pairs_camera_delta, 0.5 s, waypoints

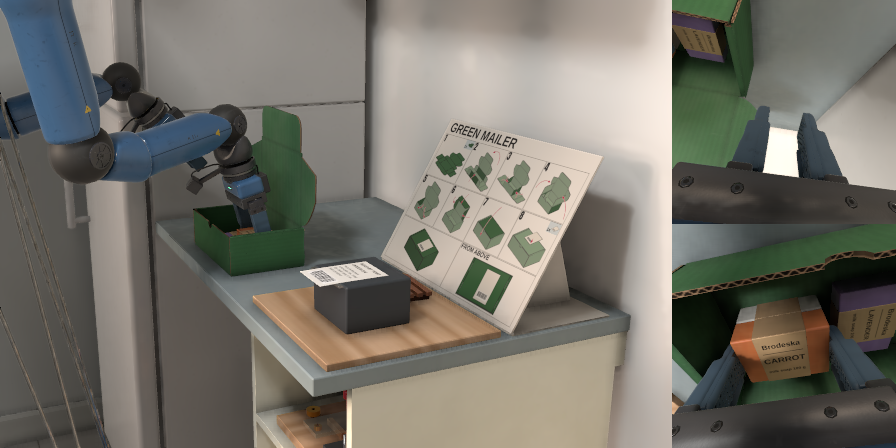R -152 22 1639, 22 91 36, -43 -24 87, 79. L -291 -130 1781, 58 67 47, -43 -24 87, 30. Base. Camera 1350, 0 -96 -27

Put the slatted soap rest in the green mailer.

R: position x=+0 y=+0 z=+1 rotation rx=-0.2 ry=+0.0 rz=-0.1 grip=+15 | L: position x=+0 y=+1 z=+0 rotation rx=+0.0 ry=-0.1 rz=+0.2 | base forward=-1 left=+0 turn_left=+0.0
